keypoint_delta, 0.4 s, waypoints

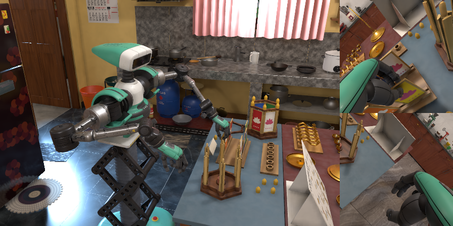R 3 700 1028, 0 100 0, 100 0 -5, 34, tips 15 22 124, 24 71 125, 6 71 125, -10 40 66, -21 39 60. L 297 871 1601, 3 100 -2, -91 4 40, 2, tips 16 -40 124, 22 -58 124, 4 -57 123, -10 -40 66, -22 -39 59. Base. Camera 1031, -1 40 92, 100 2 0

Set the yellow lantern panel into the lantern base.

R500500500495500500504500500t500500500i500500500r500500500l501500499 L501492500504500498496501502t500489496i499505499m500504498r500499500l500501500 B500500500
